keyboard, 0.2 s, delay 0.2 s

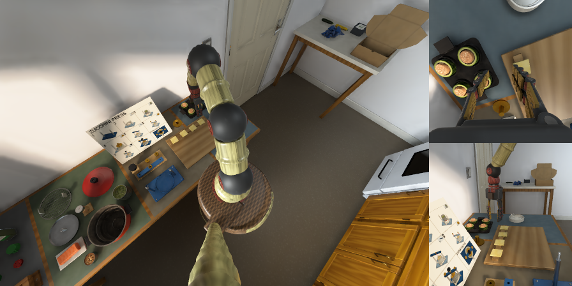R -127 903 716, -1 100 1, 38 1 -93, 59. Base. Camera 986, 0 90 43, 100 0 0

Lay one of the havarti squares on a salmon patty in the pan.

> d6 f4 s19 q5
